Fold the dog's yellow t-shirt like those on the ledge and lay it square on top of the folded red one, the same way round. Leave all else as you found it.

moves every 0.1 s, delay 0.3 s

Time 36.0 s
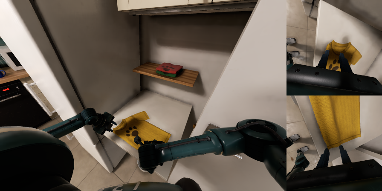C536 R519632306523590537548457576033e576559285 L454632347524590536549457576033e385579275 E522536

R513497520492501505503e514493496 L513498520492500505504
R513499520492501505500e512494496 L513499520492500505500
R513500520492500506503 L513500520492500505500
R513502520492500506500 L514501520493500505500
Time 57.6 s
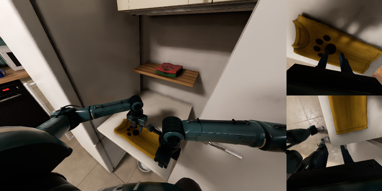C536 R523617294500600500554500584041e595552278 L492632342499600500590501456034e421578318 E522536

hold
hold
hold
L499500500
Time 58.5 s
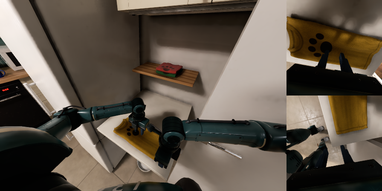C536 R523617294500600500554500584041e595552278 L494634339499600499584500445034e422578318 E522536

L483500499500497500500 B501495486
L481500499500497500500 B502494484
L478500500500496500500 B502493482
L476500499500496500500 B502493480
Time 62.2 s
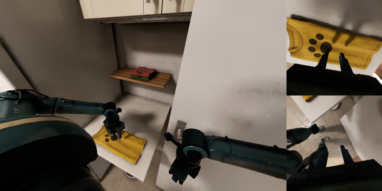C533 R538619287500600500572500569041e604553254 L465635341500600500588500453034e400550318 E536533

hold
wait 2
L500504500
L500508500
L500511500
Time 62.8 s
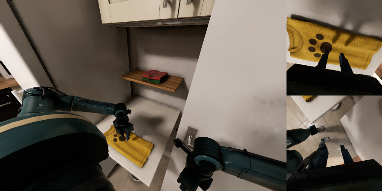C532 R542619284500600500577500564041e606553246 L473635344500600500585500447034e406550324 E540532

L501513500
L501514500
L501513501
L501511500
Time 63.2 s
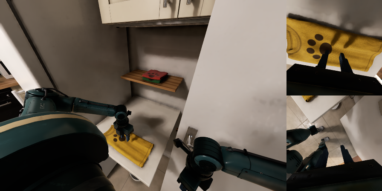C532 R542619284500600500577500564041e606553246 L473638344500600500585500447034e407552325 E540532

L501509500
L500506500
hold
hold
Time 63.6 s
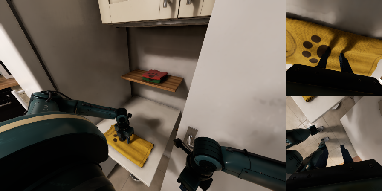C532 R542619284500600500577500564041e606553246 L473644344500600500585500447034e408555325 E540532

hold
L500500500
L500502500
L500503500
L500503500
L500503500
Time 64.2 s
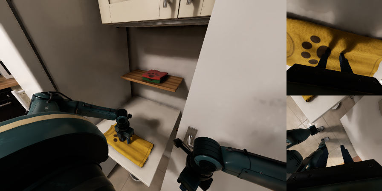C532 R542619284500600500577500564041e606553246 L473645344500600500585500447034e408556325 E540532

L500503500
L500503500
hold
hold
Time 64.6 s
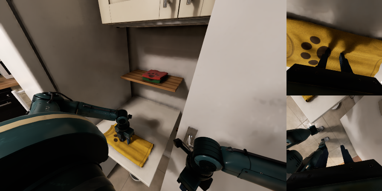C532 R542619284500600500577500564041e606553246 L473646344500600500585500447034e409556326 E540532

L500503500500500500500
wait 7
L500503500500500501500
L500503500501500502500
L500503500501500502500
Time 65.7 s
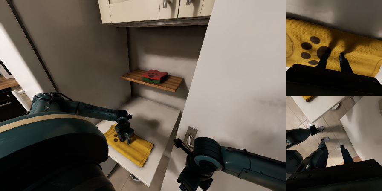C532 R542619284500600500577500564041e606553246 L473646344500600501585501447034e409557326 E540532

hold
hold
hold
hold
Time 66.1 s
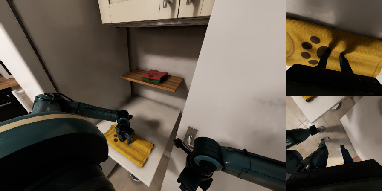C532 R542619284500600500577500564041e606553246 L473646344497600502585503447034e409557326 E540532

hold
hold
hold
hold
L500503500500500500493
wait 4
L499502500500500501500
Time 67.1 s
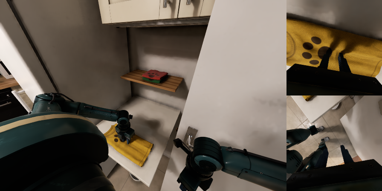C532 R542619284500600500577500564041e606553246 L473646344497600502585503447028e409558326 E540532

L499503500500500501494
hold
L500503500500500501500
hold
L499503499500500501493
hold
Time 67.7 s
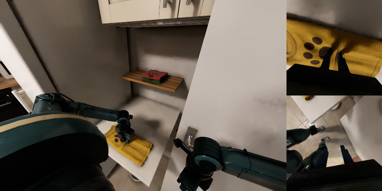C532 R542619284500600500577500564041e606553246 L473646344497600502585504447022e409558326 E540532

L499503500
hold
L499503500500500501493
L499503499501500501493
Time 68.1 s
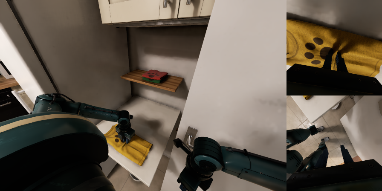C532 R542619284500600500577500564041e606553246 L473646344496600503585505447015e410558326 E540532

hold
L499503500500500501495
hold
L499503500
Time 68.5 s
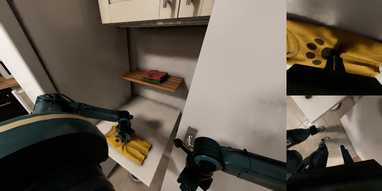C532 R542619284500600500577500564041e606553246 L473646344495600504585506447007e410558326 E540532

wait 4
L500498500
L499496500
L499493501499500499500
L499491500
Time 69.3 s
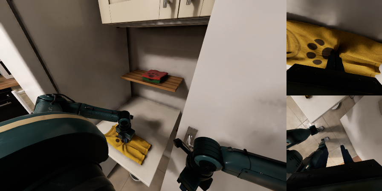C532 R542619284500600500577500564041e606553246 L473646344495600503585506447004e410559326 E540532

L500488500499500499500
L500488500500500499500
L500487500499500498500
L500487500
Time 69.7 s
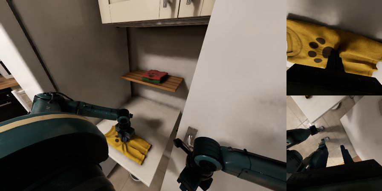C532 R542619284500600500577500564041e606553246 L473643344496600502585505447004e409557326 E540532

L500486500499500499500
L500487500499500499500
L500488500
L500489500499500499500
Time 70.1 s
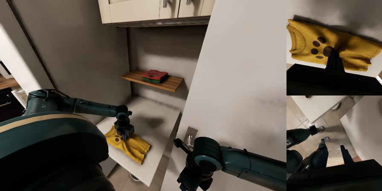C532 R542619284500600500577500564041e606553246 L473637344498600501585503447004e408553325 E540532

L500491499
L500493500500500499500
L500496500
hold
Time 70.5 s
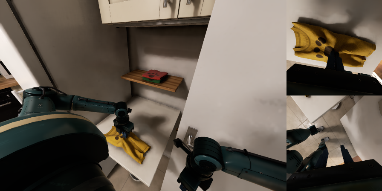C532 R542619284500600500577500564041e606553246 L473632344499600500585501447004e406550325 E540532

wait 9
L500502500
L500505500
L500508500
L500510500500500501500
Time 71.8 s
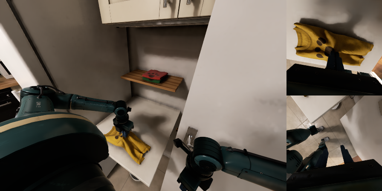C532 R542619284500600500577500564041e606553246 L473631344500600500585501447004e406549324 E540532

L500511500
L500511500501500501500
L500511500501500501500
L500511500
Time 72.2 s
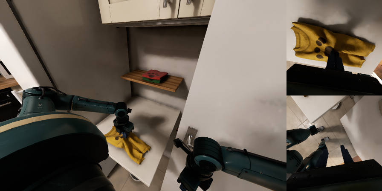C532 R542619284500600500577500564041e606553246 L473634344499600500585501447004e406550325 E540532

L501512500501501501500
L501512500
L500511500500500501500
L500509501500500501500
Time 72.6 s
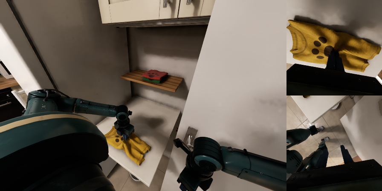C532 R542619284500600500577500564041e606553246 L473638344498600501585503447004e408553325 E540532

L500508500501500501500
L500507500
hold
hold
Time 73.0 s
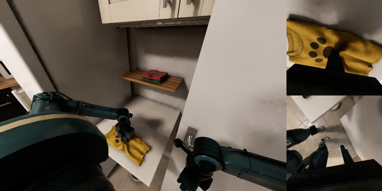C532 R542619284500600500577500564041e606553246 L473643344496600502585504447004e409557326 E540532

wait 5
L500501500
L500502500
hold
L500502500
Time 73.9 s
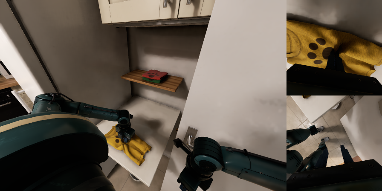C532 R542619284500600500577500564041e606553246 L473645344496600503585505447004e409558326 E540532

L500502500
L500502500
L500502500
L500502500500500500511
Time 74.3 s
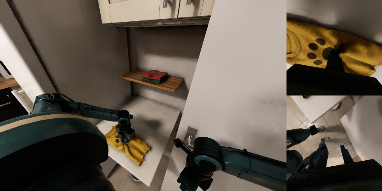C532 R542619284500600500577500564041e606553246 L473645344496600503585505447004e410558326 E540532

hold
hold
L500501500
L500500500499500500508
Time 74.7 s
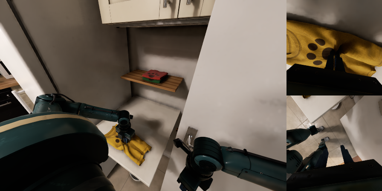C532 R542619284500600500577500564041e606553246 L473646344496600503585505447010e410558326 E540532

L500500500499500499500
L500501500
hold
L500502500500500500508
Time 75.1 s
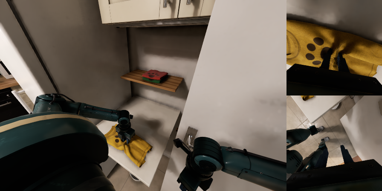C532 R542619284500600500577500564041e606553246 L473645344496600502585504447022e410558326 E540532

hold
L500501499500500499500
hold
L500502500500500500507
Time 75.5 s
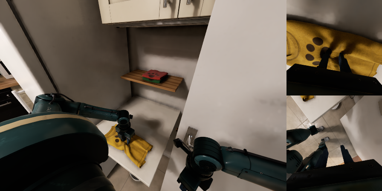C532 R542619284500600500577500564041e606553246 L473646344497600502585504447030e409558326 E540532

hold
hold
hold
L500501500
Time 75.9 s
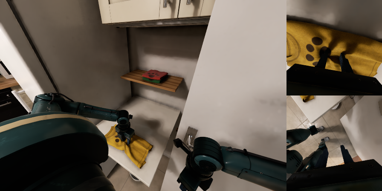C532 R542619284500600500577500564041e606553246 L473646344497600502585503447037e409558326 E540532

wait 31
L500500500
L500498500500500499500
L501495500499500499500
L501492500499500499500
L500490501499500499500
L500489501
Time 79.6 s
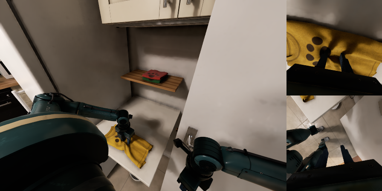C532 R542619284500600500577500564041e606553246 L473645344498600501585502447037e409557326 E540532

L501488500499500499500
L501487501
L500486502500500499500
L501485504
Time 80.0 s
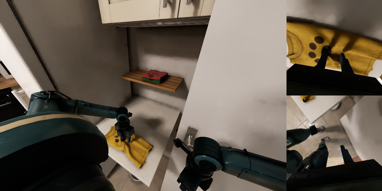C532 R542619284500600500577500564041e606553246 L473641344499600500585501447037e408555325 E540532

L502485507
L503486511
L505486515
L506486518
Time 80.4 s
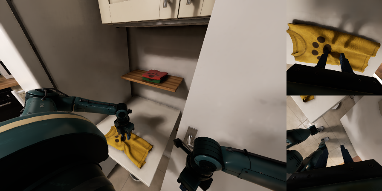C532 R542619284500600500577500564041e606553246 L474635345500600500585500447037e407552325 E540532

L506486518
L505488518
L505490515
L503494510
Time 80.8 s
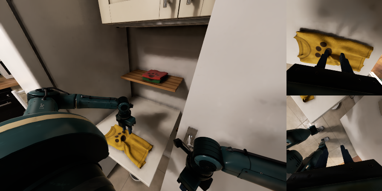C532 R542619284500600500577500564041e606553246 L476629352500600500585500447037e408552326 E540532

hold
L500500500
hold
hold
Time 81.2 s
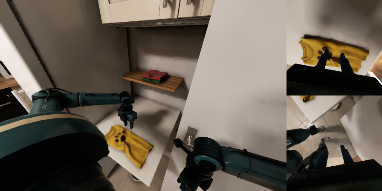C532 R542619284500600500577500564041e606553246 L477625357500600500585500447037e410554327 E540532

L501500500 B500500501
L504500500 B500501502
L506500500500501500500 B499502504
L508500500 B499502506
L510500500500502500500 B499503507
L512500500 B499503508
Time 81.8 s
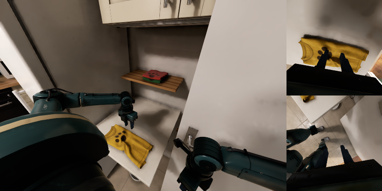C532 R542619284500600500577500564041e606553246 L478625357500600500585500447037e411555328 E540532

L514500500500502500500 B498504510
L516500499500502500500 B498505512
L518500499500503500500 B498506514
L520501499500503499500 B498506515
